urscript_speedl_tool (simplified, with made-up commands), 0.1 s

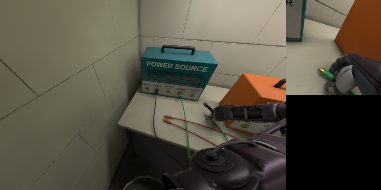R 440 544 361, -11 97 22, 90 1 43, 25, tips 12 20 104, 20 58 105, 5 57 105, -8 34 54, -18 33 47. Base. Head -28 43. Camera 1360, 0 68 73, 100 0 0

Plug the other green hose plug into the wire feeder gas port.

speedl(in_tool([0.000, 0.000, 0.000, 0.00, 0.00, 0.00]), a=5)
rq_move(175)
set_thumb([0.000, 0.000, 0.000])
set_index([0.000, 0.000, 0.000])
set_middle([0.000, 0.000, 0.000])
set_ring([0.000, 0.000, 0.000])
set_little([0.000, 0.000, 0.000])
set_base([0.000, 0.000, 0.00])
set_head([0.00, 0.00])
